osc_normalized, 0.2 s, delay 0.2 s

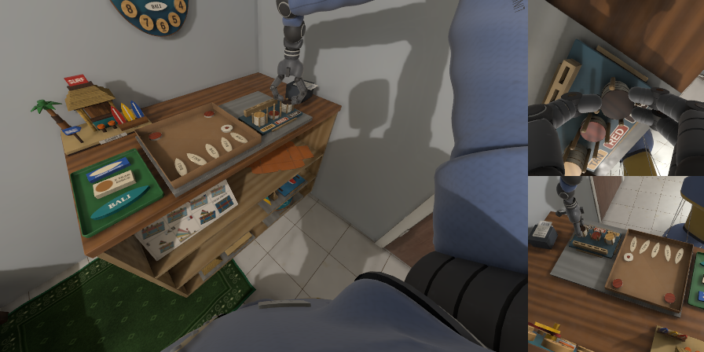R 903 -317 72, 0 0 -100, -54 -84 0, 37, tips 0 -31 159, 15 25 159, -15 33 161. Base. Camera 134 -23 455, 65 -15 -74, -23 -97 0

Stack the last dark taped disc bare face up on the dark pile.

[0.000, 0.000, 0.000, 0.000, 0.000, 0.000, 0.53, 0.000, -0.029, 0.011, 0.000, 0.000, 0.000, 0.000, 0.053, 0.015, 0.000, 0.000, 0.000]
